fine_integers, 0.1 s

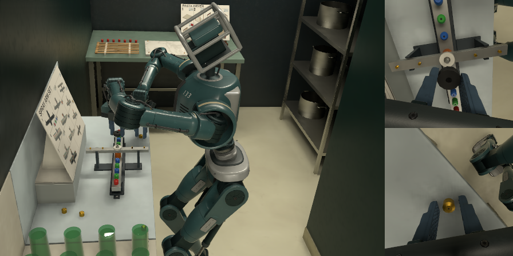R 294 -234 15, 0 0 -100, -87 49 0, 31. L 390 14 177, -1 1 -100, -93 37 1, 32. Base. Camera 311 1461 1043, -13 -86 -50, -99 12 6
29413,-23419,1474,15847,-27075,-6,3140,39015,1363,17686,17639,-25931,-191,3246,0,0,0

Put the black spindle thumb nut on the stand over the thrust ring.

29407,-23370,1516,15849,-27079,-11,3140,39319,927,17755,17643,-25937,-135,0,-18,-1,0
